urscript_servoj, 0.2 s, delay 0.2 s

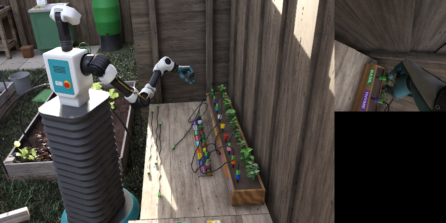R joints 25 25 91 -18 -77 -12, 519 -522 201, -9 -71 -69, 99 -14 2, 10, tips 15 29 124, 15 65 125, 6 44 74, -10 41 66, -22 40 59. Torso joints 420. Base. Camera -1388 -1251 1066, 80 39 -47, 41 -91 -6
servoj([0.4341, 0.4307, 1.5966, -0.3149, -1.3396, -0.2114])
rq_move(228)
set_thumb([0.015, 0.029, 0.124])
set_index([0.015, 0.065, 0.125])
set_middle([0.006, 0.044, 0.074])
set_ring([-0.010, 0.041, 0.066])
set_little([-0.022, 0.040, 0.059])
set_torso([0.420])
set_base([0.000, 0.000, 0.0000])

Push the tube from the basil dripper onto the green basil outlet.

servoj([0.2720, 0.3777, 1.7966, -0.3756, -1.4885, -0.0713])
set_base([0.000, 0.000, -0.0002])
